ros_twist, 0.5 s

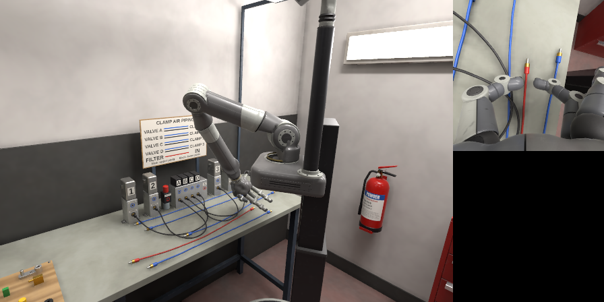R 234 -201 61, -29 -42 -86, -91 39 12, 17, tips 0 -21 157, 30 124 157, 0 19 160, -30 125 157. Base. Camera -36 1106 720, 29 -92 -27, -95 -30 2

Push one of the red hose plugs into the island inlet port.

twist: {linear: {x: -0.014, y: -0.008, z: -0.017}, angular: {x: 0.01, y: 0.00, z: -0.04}}
gripper: {position: 0.017}
thumb: {thumb_x: 0.000, thumb_y: 0.000, thumb_z: 0.000}
index: {index_x: 0.000, index_y: 0.000, index_z: 0.000}
middle: {middle_x: 0.000, middle_y: 0.000, middle_z: 0.000}
ring: {ring_x: 0.000, ring_y: 0.000, ring_z: 0.000}
cmd_vel: {linear: {x: 0.000, y: 0.000}, angular: {z: 0.000}}
